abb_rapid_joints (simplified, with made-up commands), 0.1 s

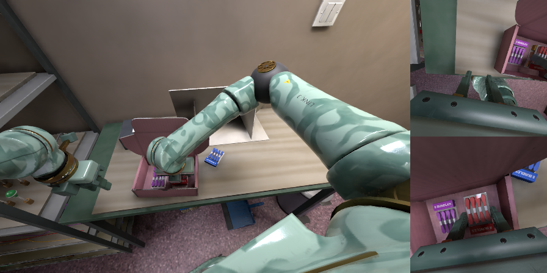R joints 97 19 -115 112 92 -91 153, 430 -77 51, 25 -12 -96, -42 -91 0, 52. L joints 99 44 -101 115 108 -84 71, 455 149 125, 9 -14 -99, -43 -90 9, 32. Torso joints 306. Base. Head -27 47. Camera 150 -36 541, 61 -31 -73, -45 -89 0
T_ROB_R: MoveAbsJ [97.2,18.9,-114.6,112.4,91.8,-91.4,152.6], v10, fine, tool0;
T_ROB_R: g_MoveTo 52.2;
T_ROB_L: MoveAbsJ [98.8,43.9,-100.8,114.9,107.7,-84.4,71.0], v10, fine, tool0;
T_ROB_L: g_MoveTo 32.1;
Set_torso [306.1];
Set_base [0.0,0.0,0.0];
Set_head [-26.8,47.3];

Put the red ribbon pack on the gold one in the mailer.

T_ROB_R: MoveAbsJ [97.3,18.8,-114.5,112.4,91.9,-91.5,152.7], v10, fine, tool0;
T_ROB_R: g_MoveTo 66.2;
Set_base [0.2,-0.1,0.0];
Set_head [-26.7,47.2];
